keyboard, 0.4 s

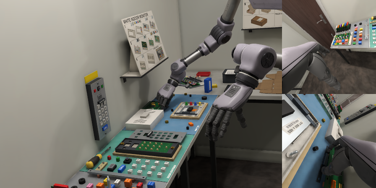R 56 688 1862, -34 93 16, -54 -5 -84, 34, tips 15 13 124, 23 79 126, 5 44 74, -11 40 66, -27 38 59. L 204 423 909, 0 100 0, 93 0 36, 96, tips 15 12 123, 26 -105 124, 5 -106 125, -16 -106 122, -40 -102 103. Base. Camera 706, -3 30 95, 99 11 0

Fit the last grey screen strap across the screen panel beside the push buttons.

R> r2 x7 thumb 0 5 0 index -1 -7 0
